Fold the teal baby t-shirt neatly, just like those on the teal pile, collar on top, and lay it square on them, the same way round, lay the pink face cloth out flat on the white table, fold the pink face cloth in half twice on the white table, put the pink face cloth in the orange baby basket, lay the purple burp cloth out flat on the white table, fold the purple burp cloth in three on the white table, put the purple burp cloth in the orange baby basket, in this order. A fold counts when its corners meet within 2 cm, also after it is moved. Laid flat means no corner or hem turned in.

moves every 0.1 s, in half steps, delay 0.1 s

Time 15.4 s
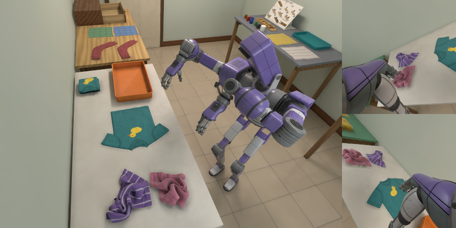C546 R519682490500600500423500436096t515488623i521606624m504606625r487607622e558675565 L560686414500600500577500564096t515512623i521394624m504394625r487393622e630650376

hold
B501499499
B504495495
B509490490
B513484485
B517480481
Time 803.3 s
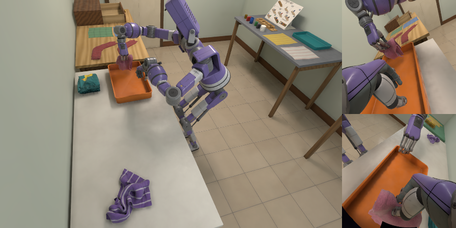C546 R425718616491595529527530409005t515529625i522549625m502548626r487548622e474683667 L466726563496600504565505424030t515476625i521431625m504430626r488430621e520699481

R496466514
R497466512
R498466511
R498472506
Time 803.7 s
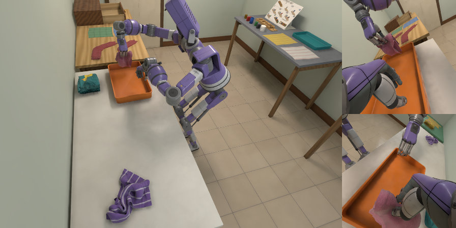C546 R424711619492595529527530409005t515529625i522549625m502548626r487548622e474680667 L466726563496600504565505424030t515476625i521431625m504430626r488430621e520699481

R499478504
R498484503
hold
hold
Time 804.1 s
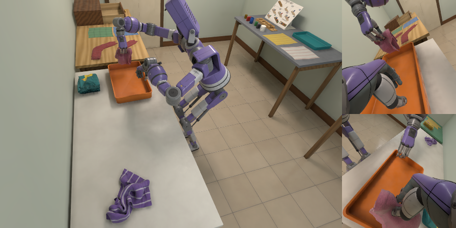C546 R424706620492595529527530409005t515529625i522549625m502548626r487548622e473678666 L466726563496600504565505424030t515476625i521431625m504430626r488430621e520699481

hold
hold
hold
hold
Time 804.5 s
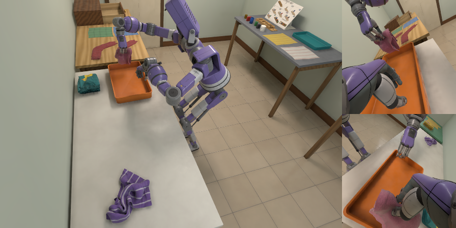C546 R424706620492595529527530409005t515529625i522549625m502548626r487548622e473678666 L466726563496600504565505424030t515476625i521431625m504430626r488430621e520699481

hold
hold
hold
hold
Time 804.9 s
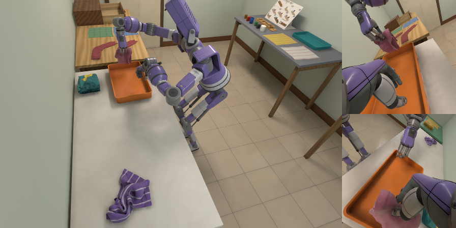C546 R424706620492595529527530409005t515529625i522549625m502548626r487548622e473678666 L466726563496600504565505424030t515476625i521431625m504430626r488430621e520699481

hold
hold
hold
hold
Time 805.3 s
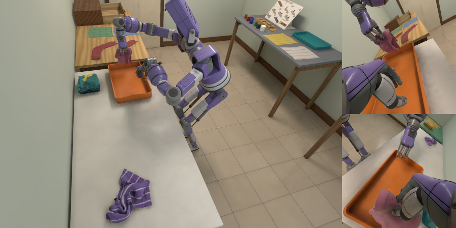C546 R424706620492595529527530409005t515529625i522549625m502548626r487548622e473678666 L466726563496600504565505424030t515476625i521431625m504430626r488430621e520699481

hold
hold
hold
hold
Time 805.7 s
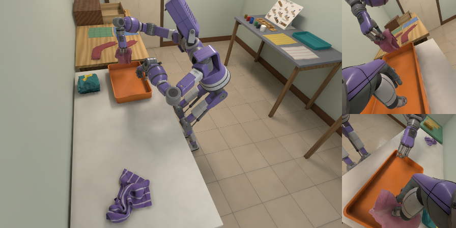C546 R424706620492595529527530409005t515529625i522549625m502548626r487548622e473678666 L466726563496600504565505424030t515476625i521431625m504430626r488430621e520699481

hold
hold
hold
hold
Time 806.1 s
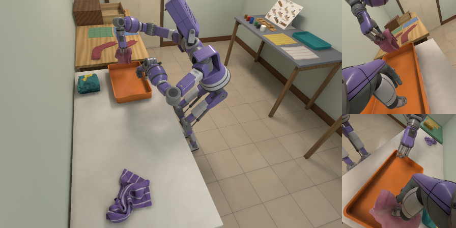C546 R424706620492595529527530409005t515529625i522549625m502548626r487548622e473678666 L466726563496600504565505424030t515476625i521431625m504430626r488430621e520699481

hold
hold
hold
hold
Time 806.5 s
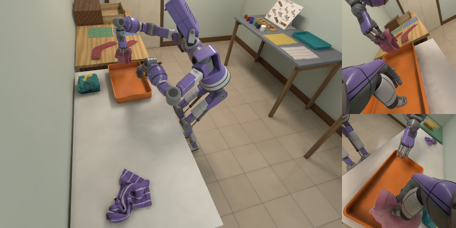C546 R424706620492595529527530409005t515529625i522549625m502548626r487548622e473678666 L466726563496600504565505424030t515476625i521431625m504430626r488430621e520699481

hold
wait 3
R499500504
R497502508
R494506513
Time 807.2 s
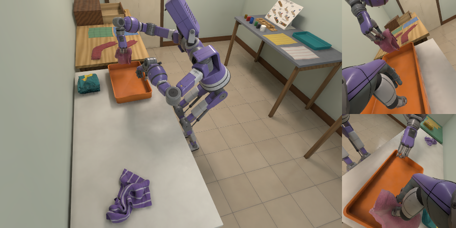C546 R424706620491595529527530409005t515529625i522549625m502548626r487548622e473678666 L466726563496600504565505424030t515476625i521431625m504430626r488430621e520699481

R494510517
R492512519
R494514520499500502500
R492516519
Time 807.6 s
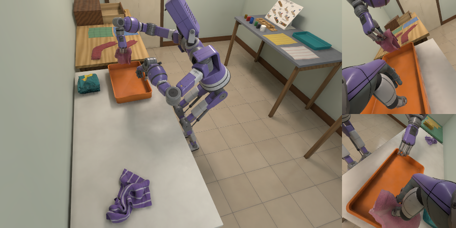C546 R423708623492595529527530409005t515529625i522549625m502548626r487548622e474679667 L466726563496600504565505424030t515476625i521431625m504430626r488430621e520699481

R492516519
R494520517
R496520517
R496522517
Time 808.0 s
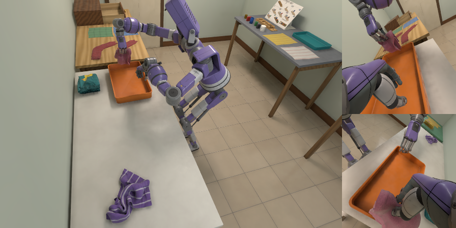C546 R421712627491595528527530408005t515529625i522549625m502548626r487548622e475680669 L466726563496600504565505424030t515476625i521431625m504430626r488430621e520699481

R495522516
R497524512
R497524508
R500526500
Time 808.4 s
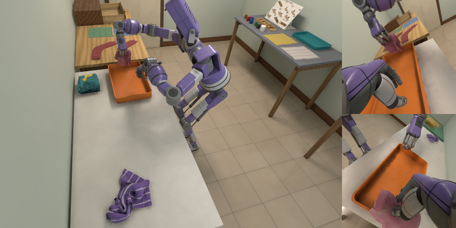C546 R420717630491595528527530409005t515529625i522549625m502548626r487548622e476682671 L466726563496600504565505424030t515476625i521431625m504430626r488430621e520699481

R502526494
R503522488
R505516484
R506514480e500498500
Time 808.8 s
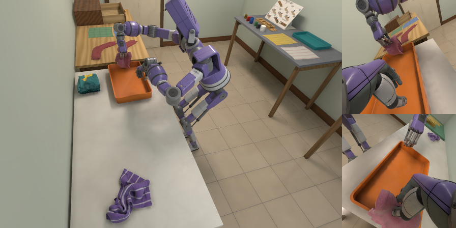C546 R421722630491595528527530408005t515529625i522549625m502548626r487548622e477684671 L466726563496600504565505424030t515476625i521431625m504430626r488430621e520699481

R508510477e497496498
R507508474e498502496
R509508472498500499500
R507508474
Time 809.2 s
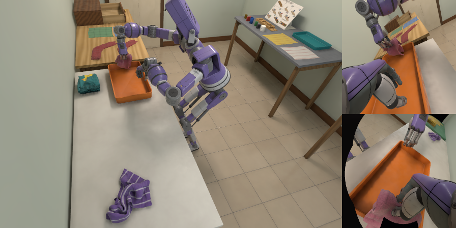C546 R422724625491595529527530409005t515529625i522549625m502548626r487548622e476685670 L466726563496600504565505424030t515476625i521431625m504430626r488430621e520699481

R507508474
R507510474
R506510476
R506510480
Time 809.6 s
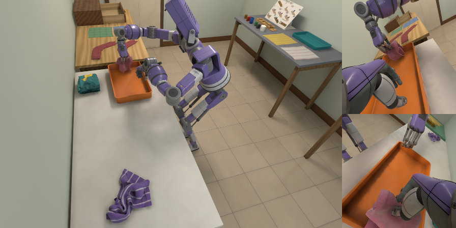C546 R424726619491596528527529408005t515529625i522549625m502548626r487548622e476686669 L466726563496600504565505424030t515476625i521431625m504430626r488430621e519699481

R505508482
R504506486
R504504491
R502502494
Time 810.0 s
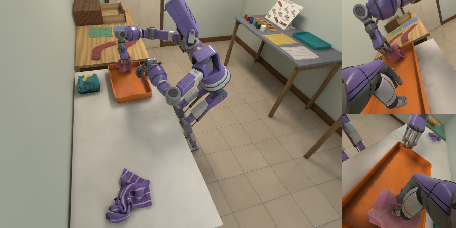C546 R425728616491596528527529408005t515529625i522549625m502548626r487548622e475687668 L466726563496600504565505424030t515476625i521431625m504430626r488430621e519699481

hold
hold
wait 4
R500504500
R500508500
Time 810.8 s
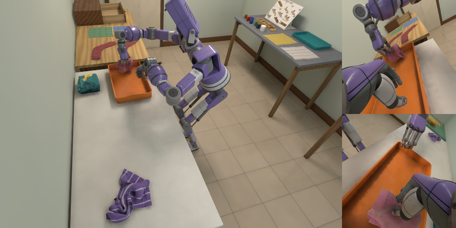C546 R425728615491596528527529408005t515529625i522549625m502548626r487548622e475687667 L466726563496600504565505424030t515476625i521431625m504430626r488430621e519699481

R502512501
R501514498500502500500
R501518498
R502520497
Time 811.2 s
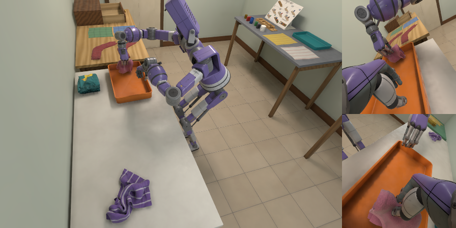C546 R425730615492596528527529408005t515529625i522549625m502548626r487548622e475688668 L466726563496600504565505424030t515476625i521431625m504430626r488430621e519699481

R503520495
R503520492
R502518489502500501500
R503518488
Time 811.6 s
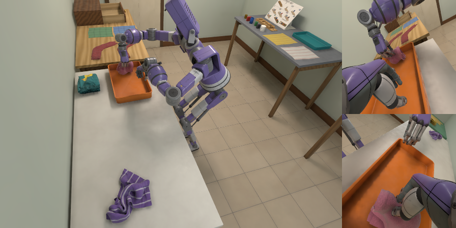C546 R426734614492596528527529408005t515529625i522549625m502548626r487548622e475690667 L466726563496600504565505424030t515476625i521431625m504430626r488430621e519699481

R504518486504500501500
R505518484
R504518483
R503518485502500501500
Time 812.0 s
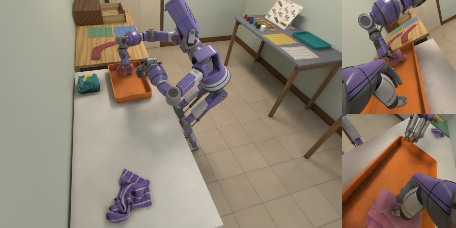C546 R426738611491595530526531409005t515529625i522549625m502548626r487548622e475691666 L466726563496600504565505424030t515476625i521431625m504430626r488430621e519699481

R504518486503500502500
R504516486503500502500
R504516486504500501500
R503518488504500501500
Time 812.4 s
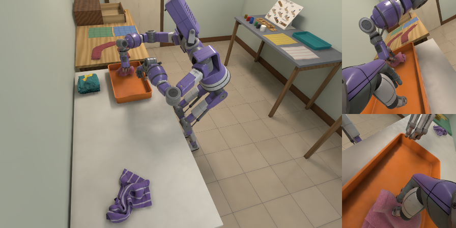C546 R427742608490594532526533409005t515529625i522549625m502548626r487548622e474693664 L466726563496600504565505424030t515476625i521431625m504430626r488430621e519699481

R503518488
R503518488503500502500
R505518489
R505516489504500501500
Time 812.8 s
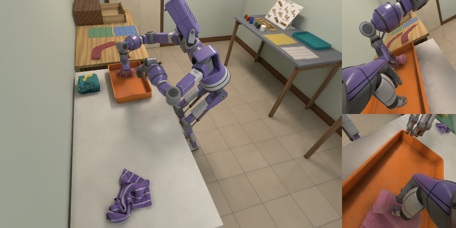C546 R428745606490593534526536410005t515529625i522549625m502548626r487548622e474695662 L466726563496600504565505424030t515476625i521431625m504430626r488430621e519699481

R502510494
R501506496
R501504498
hold
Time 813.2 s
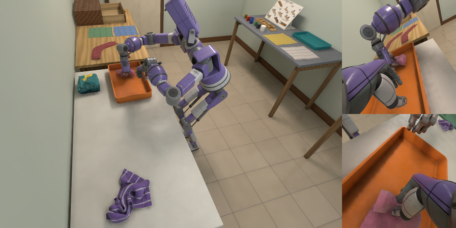C546 R428748604490593536526538411005t515529625i522549625m502548626r487548622e473696661 L466726563496600504565505424030t515476625i521431625m504430626r488430621e519699481

hold
hold
R498502499506500502500
R499502497514500504500
R501504496516498505500
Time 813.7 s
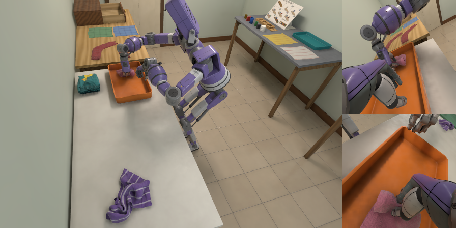C546 R428748604489592537526539411005t515529625i522549625m502548626r487548622e473696660 L466726563496600504565505424030t515476625i521431625m504430626r488430621e519699481

R501504496516498505500e491490485
R501504496516500505500
R501504496514500504500
hold
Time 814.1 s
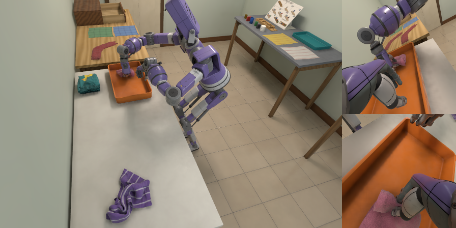C546 R428749603486587547524550417005t515528625i522549625m502548626r487548622e471694657 L466726563496600504565505424030t515476625i521431625m504430626r488430621e520699481

R500500500504500501500t504541482
R499500502502500501500
R500500500
Rt504540484i497479490m503490494
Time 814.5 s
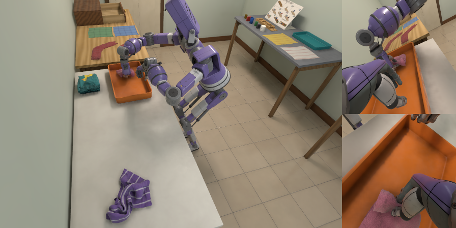C546 R428749603485585551524553419005t515528625i522549625m502548626r487548622e471694655 L466726563496600504565505424030t515476625i521431625m504430626r488430621e520699481

Rt502531489i498489495m502496496r500505501
R501500498t500511497i500507500m501511499r500511501
R502502497t500496499i500520500m501520501r499520500
R503502495t500494499i500520499m501515499r500515500
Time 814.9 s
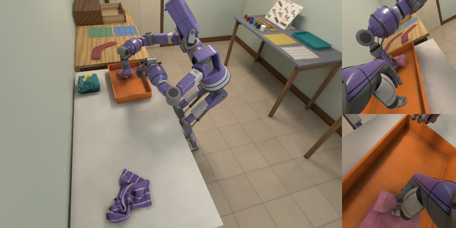C546 R428749603485585551524553419009t515530625i521553626m503555625r487555622e471694655 L466726563496600504565505424030t515476625i521431625m504430626r488430621e520699481

R502500494t500491499i499517498m502515499r501508499
R502500494t500496500i500507500m501506499r501506500
R502500494i500501500m500503500
R503502495i500498501r500503500
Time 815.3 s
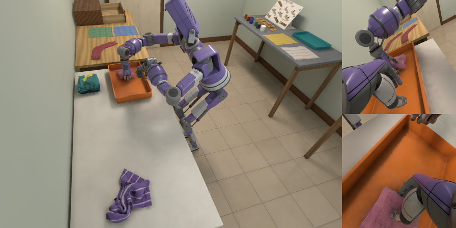C546 R429749602485585551524553419034t515523624i521572625m505571625r488569622e470694655 L466726563496600504565505424030t515476625i521431625m504430626r488430621e520699481

R502500497t500501500
R502500497
hold
hold
